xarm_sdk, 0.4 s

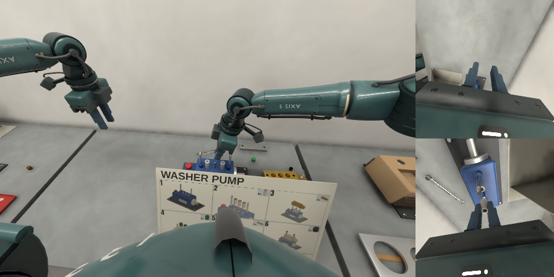R 459 11 168, -1 24 -97, -100 0 1, 14. L 469 372 270, 0 1 -100, 100 0 0, 28. Base. Head 6 45. Camera 110 8 590, 70 8 -71, 11 -99 0
right.set_servo_cartesian([459.3, 11.3, 168.3, 179.4, 13.8, -90.0])
right.set_gripper_position(111)
left.set_servo_cartesian([468.5, 372.0, 269.8, -179.9, -0.4, 90.0])
left.set_gripper_position(216)
base.move(0.0, 0.0, 0.0)
head.move(6.2, 44.9)

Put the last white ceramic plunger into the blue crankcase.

right.set_servo_cartesian([459.5, 13.2, 163.1, 179.5, 13.8, -90.1])
right.set_gripper_position(77)
left.set_servo_cartesian([468.3, 372.4, 269.6, -179.9, -0.4, 90.0])
base.move(-0.2, 0.1, 0.0)
